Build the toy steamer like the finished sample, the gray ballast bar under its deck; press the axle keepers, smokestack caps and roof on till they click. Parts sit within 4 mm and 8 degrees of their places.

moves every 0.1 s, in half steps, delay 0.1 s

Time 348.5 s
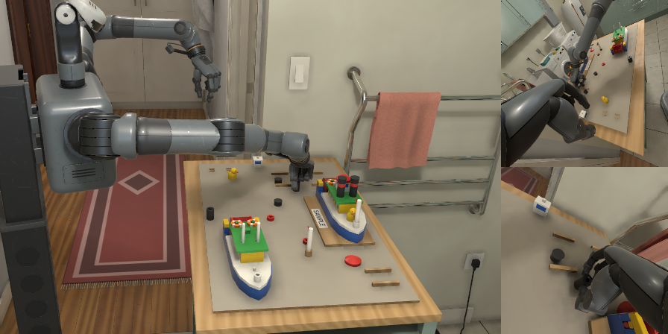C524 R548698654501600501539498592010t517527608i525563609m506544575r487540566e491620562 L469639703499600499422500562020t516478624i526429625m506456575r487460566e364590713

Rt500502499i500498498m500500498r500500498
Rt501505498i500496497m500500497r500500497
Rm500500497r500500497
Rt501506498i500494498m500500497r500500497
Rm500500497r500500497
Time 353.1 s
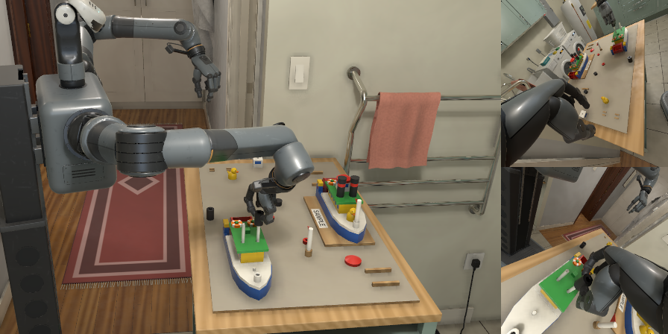C524 R513666546498600501455498590008t517529607i525562609m506545563r486543556e454597484 L469639703499600499422500562020t516478624i526429625m506456575r487460566e364590713

hold
hold
R500514500
R500530500
R499540498
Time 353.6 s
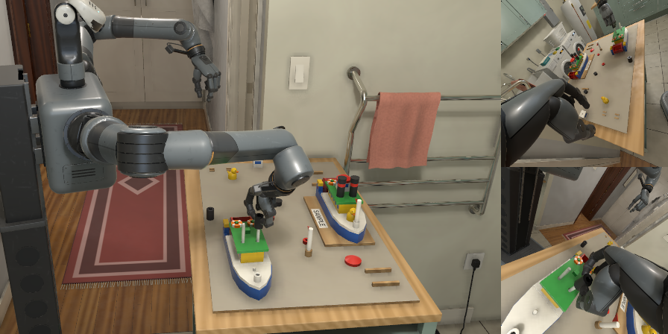C524 R513669546498600501455498590008t517529607i525562609m506545563r486543556e455597484 L469639703499600499422500562020t516478624i526429625m506456575r487460566e364590713

R500540500
R498534501
R497526499499500498500
hold
R500502500
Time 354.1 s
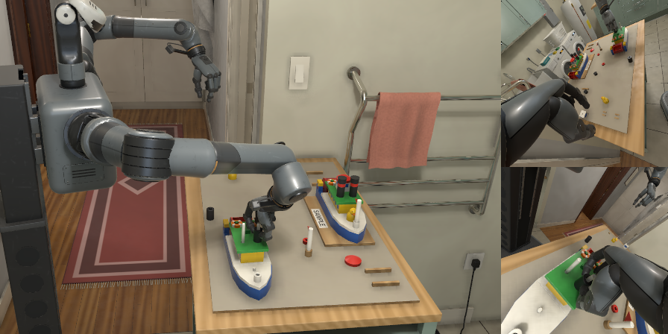C524 R513679545499600501455499590008t517529607i525562609m506545563r486543556e457600485 L469639703499600499422500562020t516478624i526429625m506456575r487460566e364590713

hold
hold
Rt501503499i499495498
Rt501501500i500498499
Rt500499500i500501500
Rt500499500i500501500
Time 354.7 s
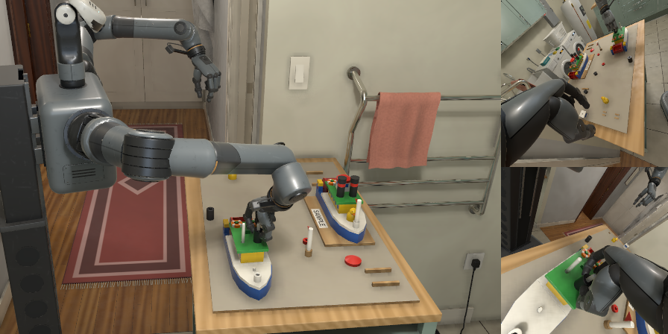C524 R513679546499600501455499590009t517529607i525562609m506545563r486543556e457600485 L469639703499600499422500562020t516478624i526429625m506456575r487460566e364590713

Rt500498500i500502500
Rt500497500i500502500
Rt500496500i500504500
Ri500504500m500499503r500499503
Rt500499500m500499507r500498506
